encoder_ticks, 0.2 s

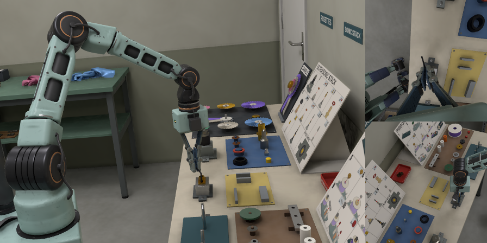R joints -64 37 -51 103 33 57 87, 467 210 72, 0 0 -100, 100 4 0, 2. Torso joints 273. Base. Camera 131 -1048 646, 23 92 -31, 96 -27 -10
1324,2468,1469,3216,2428,2697,3038,2,273,0,0,2048

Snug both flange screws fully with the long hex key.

1328,2453,1481,3227,2419,2687,2991,0,273,0,0,2048
